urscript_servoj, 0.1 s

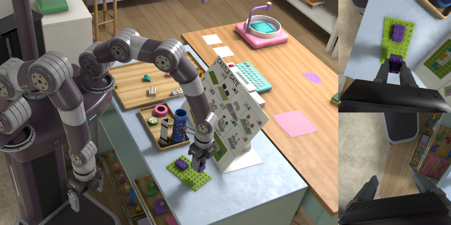R joints -12 17 31 122 0 9 12, 324 -134 148, 0 0 -100, 0 100 0, 94. L joints 11 49 22 80 -1 30 -17, 496 275 85, -1 0 -100, 11 99 0, 31. Torso joints 738. Base. Camera 985 -687 1325, -41 61 -68, 79 61 7
servoj([-0.2065, 0.3027, 0.5371, 2.1362, -0.0048, 0.1651, 0.2108]) # right
rq_move(0) # right
servoj([0.1930, 0.8477, 0.3760, 1.4012, -0.0119, 0.5222, -0.2933]) # left
rq_move(172) # left
set_torso([0.738])
set_base([0.000, 0.000, 0.0000])

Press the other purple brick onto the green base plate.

servoj([-0.2061, 0.3026, 0.5375, 2.1368, -0.0019, 0.1648, 0.2078]) # right
servoj([0.1846, 0.9212, 0.3901, 1.3565, -0.0014, 0.4736, -0.3015]) # left
rq_move(198) # left
set_base([0.000, 0.000, 0.0001])
